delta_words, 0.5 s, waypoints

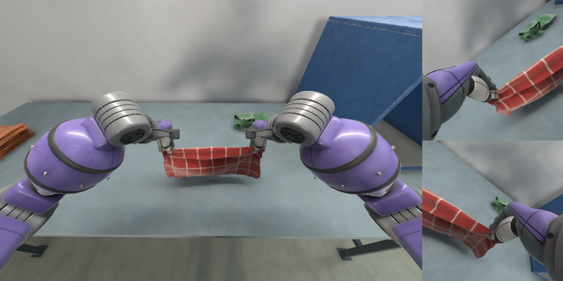R 140 338 299, 0 100 0, 0 0 100, 0, tips 15 43 124, 21 52 126, 3 48 126, -12 47 122. L -134 338 298, 0 100 0, 0 0 -100, 0, tips 17 -43 124, 21 -54 127, 4 -46 125, -13 -47 122. Base. Head 0 45. Camera 1305, 0 71 71, 100 0 0

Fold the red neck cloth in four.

R right 0t507543472i497474486m502485491r500501500 L right 0t505458473i497530484m502512493r500500500 B500500500
